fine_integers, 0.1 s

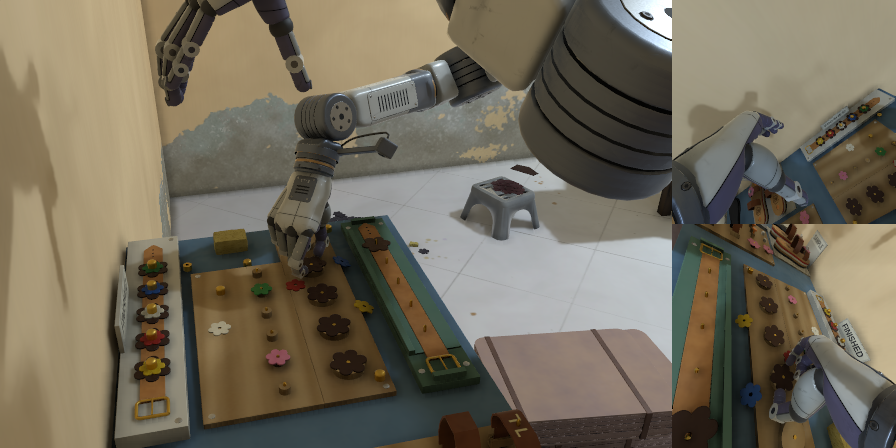R 532 -190 5, 0 0 -100, 50 87 0, 24, tips 16 19 107, 16 74 108, 7 44 67, -10 40 60, -21 40 54. L 611 28 355, 0 0 -100, -100 0 0, 96, tips 15 12 123, 21 -106 124, 4 -106 125, -13 -107 122, -28 -104 102. Base. Camera 608 659 546, -12 -87 -48, -99 14 -1
53206,-19048,530,-8130,-30345,3,2436,1608,1926,10685,1639,7356,10783,664,4367,6662,-968,4013,5972,-2098,4020,5400,61130,2752,35494,22211,-22214,-3,9600,1512,1199,12309,2106,-10568,12422,400,-10623,12529,-1251,-10687,12155,-2812,-10441,10220,0,0,0

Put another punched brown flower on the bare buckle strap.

53053,-19049,1469,-8131,-30346,7,938,1626,2331,10552,1691,6923,10629,663,4365,6497,-974,4067,5793,-2083,4014,5295,61136,2754,35492,22208,-22218,-12,9600,1512,1198,12309,2106,-10568,12422,400,-10623,12529,-1251,-10687,12155,-2812,-10441,10220,10,0,1
